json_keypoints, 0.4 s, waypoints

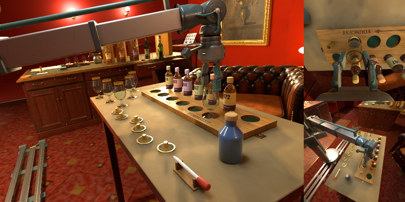R 363 -849 130, 0 0 -100, 80 60 0, 45. Base. Camera -310 -791 309, 93 21 -31, 19 -98 -9
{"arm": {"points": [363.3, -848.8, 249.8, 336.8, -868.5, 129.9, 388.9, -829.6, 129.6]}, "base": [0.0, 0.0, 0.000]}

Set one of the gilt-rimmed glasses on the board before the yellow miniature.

{"arm": {"points": [363.3, -849.0, 249.8, 329.6, -873.9, 129.9, 396.2, -824.2, 129.7]}, "base": [0.1, 0.0, 0.000]}
